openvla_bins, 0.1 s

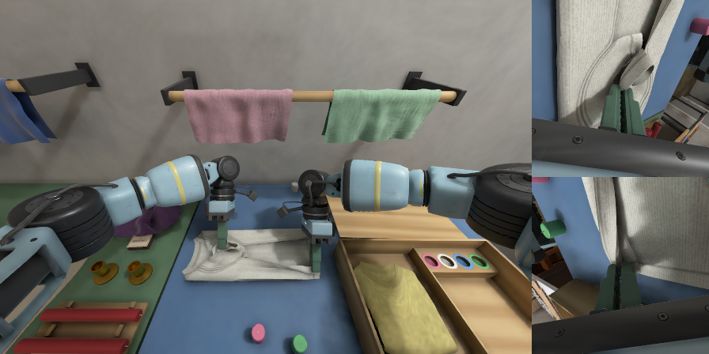R 124 224 448, -2 100 -2, 0 2 100, 4. L -120 185 491, 0 100 -6, 0 -6 -100, 3. Base. Head 0 38. Camera 480, 0 -79 -61

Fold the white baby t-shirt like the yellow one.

128 128 128 128 128 128 14 128 128 128 128 128 128 0 128 128 128 128 128
